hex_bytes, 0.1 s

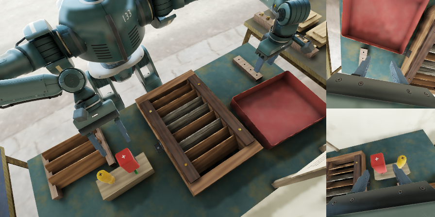R -182 512 175, 37 71 -59, -85 0 -53, 66. L 328 555 481, 1 100 0, -86 1 -52, 56. Base. Camera 743, -7 87 49, 100 8 0

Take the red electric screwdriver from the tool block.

8037F68B87ED7FF8027458008008008008008007E8800800800
